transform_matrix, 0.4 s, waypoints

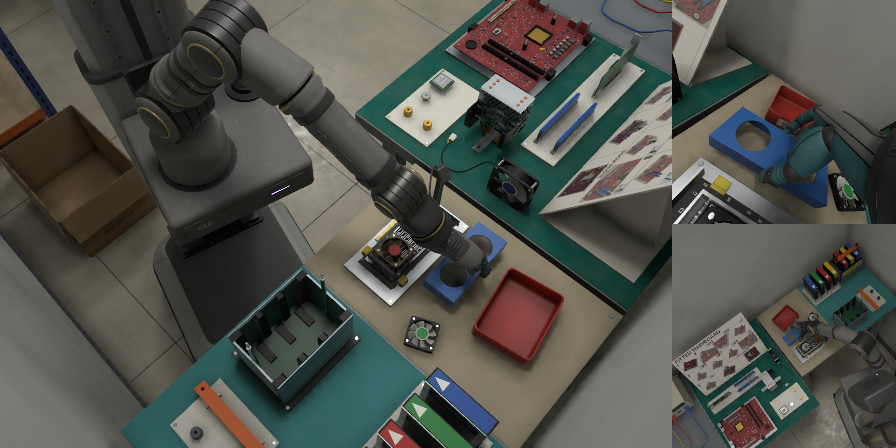R 494 308 40, -9 29 -95, 96 28 -1, 37, tips 11 4 104, 13 71 105, 6 38 52. Base. Camera 774 -67 924, -44 22 -87, 49 87 -3
matrix: -0.262 0.961 -0.088 0.494 0.918 0.276 0.285 0.308 0.299 -0.006 -0.954 0.040; gripper: 0.037; thumb: 0.011 0.004 0.104; index: 0.013 0.071 0.105; middle: 0.006 0.038 0.052
base: 0.000 0.000 0.000

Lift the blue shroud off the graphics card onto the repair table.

matrix: -0.259 0.962 -0.085 0.494 0.918 0.273 0.288 0.308 0.301 -0.003 -0.954 0.023; gripper: 0.022; thumb: 0.013 0.028 0.102; index: 0.015 0.048 0.102; middle: 0.006 0.037 0.053
